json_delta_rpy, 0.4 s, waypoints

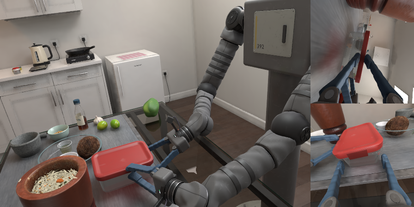R 646 -33 26, 93 -2 -37, -2 -100 0, 124. L 725 51 72, 45 -89 -5, 5 -3 100, 15. Camera 831 674 546, -30 -88 -37, -92 37 -13

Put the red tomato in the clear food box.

{"right": {"position": {"x": -45.2, "y": -3.5, "z": 10.5}, "rotation": {"roll": 0.2, "pitch": 0.8, "yaw": -0.9}}, "left": {"position": {"x": -2.3, "y": 21.3, "z": 28.7}, "rotation": {"roll": 5.5, "pitch": 0.5, "yaw": 0.0}, "grip": 0.07}}
